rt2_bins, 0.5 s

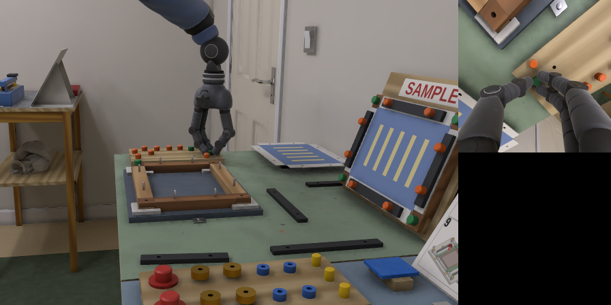R 855 237 43, 0 0 -100, -87 49 0, 5, tips 0 -15 177, 15 14 178, -15 13 178. Base. Camera 868 -1082 339, 3 97 -23, 100 -2 3

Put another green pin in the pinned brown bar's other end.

0 128 127 146 128 128 128 255 128 128 128 128 128 128 128 128 128 128 128 128
